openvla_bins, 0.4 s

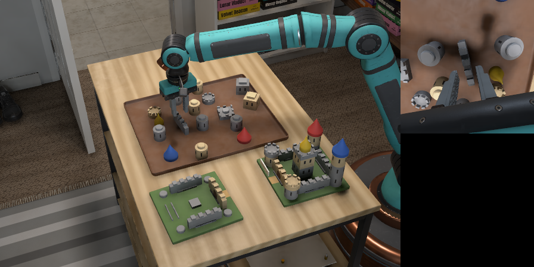R -67 -76 1740, 3 75 66, -89 32 -32, 30. Camera 1165, -4 -75 -66

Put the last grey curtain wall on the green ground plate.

129 147 145 128 129 129 70
